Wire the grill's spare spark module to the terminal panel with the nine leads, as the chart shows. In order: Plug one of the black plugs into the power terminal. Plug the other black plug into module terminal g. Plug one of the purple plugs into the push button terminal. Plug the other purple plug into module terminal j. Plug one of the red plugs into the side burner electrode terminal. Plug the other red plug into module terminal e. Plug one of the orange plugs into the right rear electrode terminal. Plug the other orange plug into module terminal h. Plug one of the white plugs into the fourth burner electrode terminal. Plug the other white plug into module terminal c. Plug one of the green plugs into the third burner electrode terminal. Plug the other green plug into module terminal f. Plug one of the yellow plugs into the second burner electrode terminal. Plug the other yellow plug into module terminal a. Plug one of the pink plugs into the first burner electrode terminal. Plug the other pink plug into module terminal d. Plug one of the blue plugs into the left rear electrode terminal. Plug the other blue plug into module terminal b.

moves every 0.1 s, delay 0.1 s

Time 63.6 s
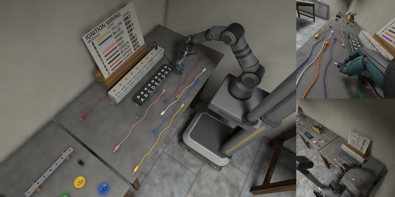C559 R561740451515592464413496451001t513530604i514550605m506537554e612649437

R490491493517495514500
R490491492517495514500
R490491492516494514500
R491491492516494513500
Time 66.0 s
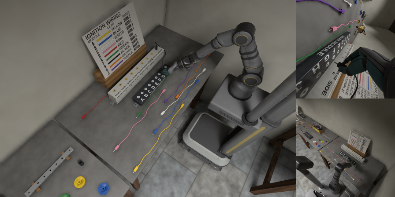C559 R529732447434557548441500419002t515530604i514550605m506538553e616640425

R495504505
hold
hold
hold
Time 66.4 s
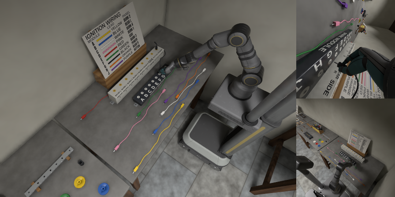C559 R526734450433557548441500419002t515530604i514551605m506538553e613643427

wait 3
R500502501505500500500
R500505501509500500500
R500506501508500500500
R500505501
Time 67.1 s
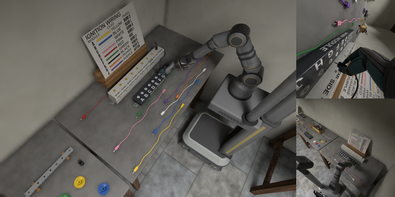C559 R526734450433555551441504419002t515530604i514551605m506538553e613643426

R500504501
R500504501
R500505500
R500506500
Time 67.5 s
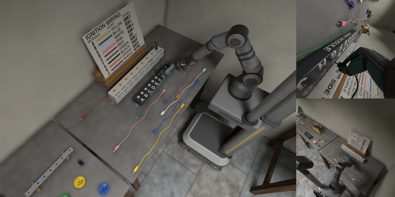C559 R526736450433553553441506419002t515530604i514551605m506538553e611644426

R500507500
R501507501
R501508501t500511496i501489496
R501508501t501513495i502486495
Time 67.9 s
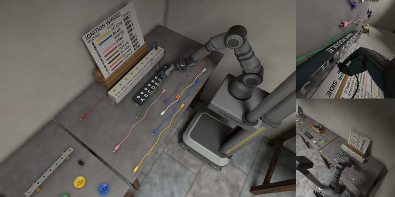C559 R526738450433553553441506419002t513530604i514551605m506538553e610645426

R500507501t503515494i503484494
Rt503517493i503482493
Rt504519492i503480491
Rt504521491i504478490
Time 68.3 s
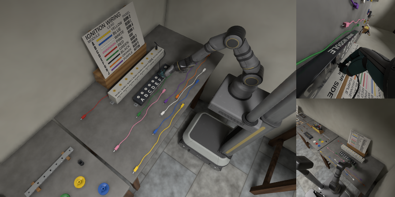C559 R526740450433552553441506419001t512531604i513551605m506538553e609646427

Rt505521491
Ri500478489
hold
hold
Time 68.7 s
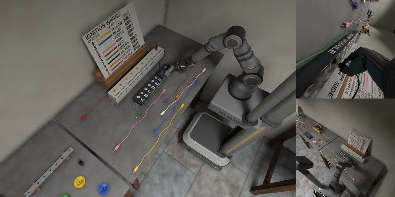C559 R526740450433552553441506419001t511531604i514550605m506538553e609646427

Rt507522490i504479490
R500501501t504512496i502489496
R501499501t499500500i500499500
R501497500t500499500i500501500
Rt500499500i500501500
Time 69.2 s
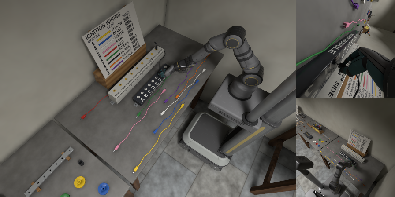C559 R526740450433553553441506419003t511529604i513551605m506538553e609646427

R500494500t500499500i500502500
R500490501t500498500i500502500
R500487501
R500486501i500500499
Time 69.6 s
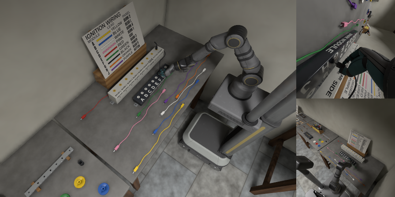C559 R526737450433553553441506419006t511527604i513553605m506538553e610645426

R500489500t501497500i499500500m500499504
Ri499501500m500500505
Rm500499503
Rt501499500m499498504
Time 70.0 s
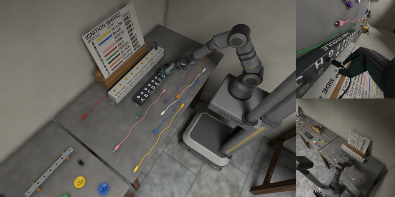C559 R526734450433553553441506419009t512524604i513554605m506537557e613643425

Rm499499504
Rm499500504
Rt500505500i500496500m500501503
hold
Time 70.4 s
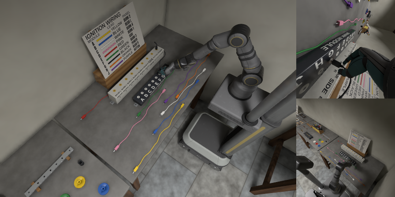C559 R526734450433553553441506419009t513524604i513555605m505536561e613643425

Rt500505500
Rt500505500i500496500
Rt500504500i500496500
Rt500504500i500496500
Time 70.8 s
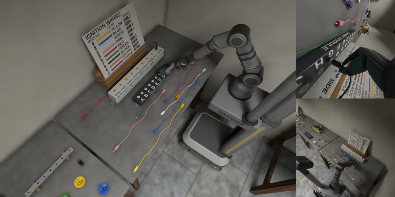C559 R526734450433553553441506419001t513530605i513550605m505537562e613643425

Rt500505500i500496500
Rt500501500i500498500
Rt501506498i501494498m500500499
Rt501509497i502491497m500500498
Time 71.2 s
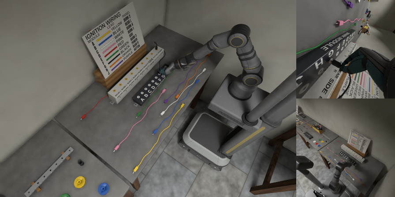C559 R526734450433553553441506419000t513532605i513548606m505537562e613643425

R500502501m500500497
R500505502
R500508502m500500498
R500511502
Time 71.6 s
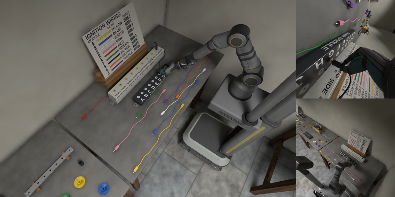C559 R526734450433552553441506419000t512533605i514546605m505537559e612643425

R500513501
R500516502
R501518502
R501521503
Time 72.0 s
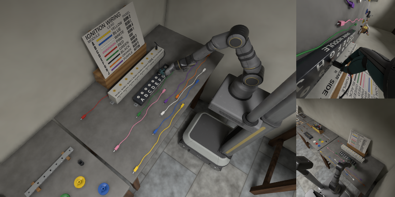C559 R526735449432551553441505419000t510534604i514547605m505537559e611644426

R501522504500501497500
hold
R500517504
R497502502500500500500
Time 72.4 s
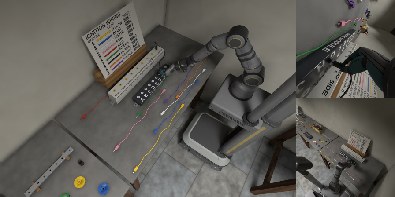C559 R526736449431550553441505419000t509534604i513547605m505537559e610645426

hold
hold
R499504501500500499500
R499504501
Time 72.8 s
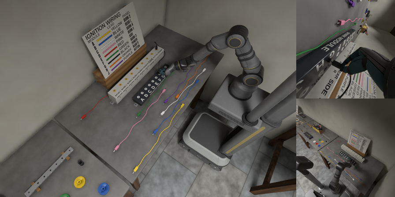C559 R525735449431549553441504419000t511533605i514545605m505537558e611644426

R499503501
hold
R499502501
R500501501
R500500501
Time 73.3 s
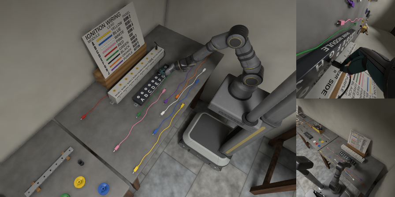C559 R525735449431550553441504419000t511533605i514545605m505537558e611644426

R500500501
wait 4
R500500501
hold
hold
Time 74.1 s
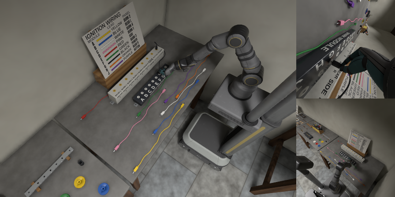C559 R525735449431550553441505419000t512533605i514545605m505537558e612644426

hold
Ri500494498m500500499
Rt502504499i500498499m500500501
Rt501496500i499504500m500500503
Rt501492500i499509500m500500502
Rt501491499i499509500m500500502
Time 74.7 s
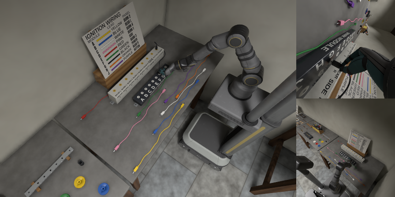C559 R526735449431550553441505419000t512531605i514547605m505537560e612644426

Rm500500502
Rt500497500
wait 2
R500499502
R500498503
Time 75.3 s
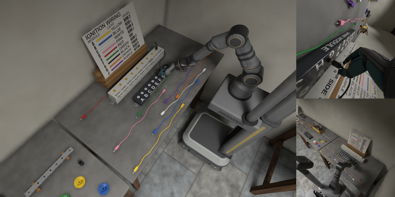C559 R525735449431550553441505419010t513523605i513555605m505537562e612644426

R499497504
hold
R500499502
hold
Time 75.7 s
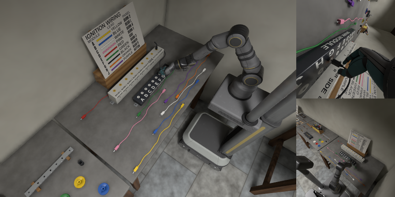C559 R525734450431550553441505419010t513523605i513555605m505537562e612643426

hold
R500500501
Rt500504500i500498500
Rt500506500i500496500
Rt500506500
Rt500505500i500496500
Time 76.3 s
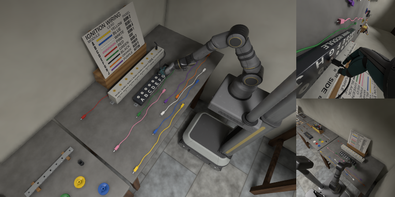C559 R525734450431550553441505419006t513526605i513554605m505537562e612644426

Rt500505500i500496500
Rt500505500i501496500
Rt500505500i501495500
Rt500501500i501495500
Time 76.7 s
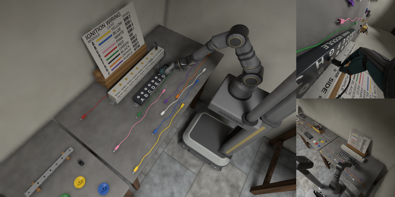C559 R525734450431550553441505419000t513532605i513549605m505537562e612644426

Rt500505498i500496498
Rt501512496i502490496m500500498
Rt501518494i502485494m500500497
Rt502517494i503484494
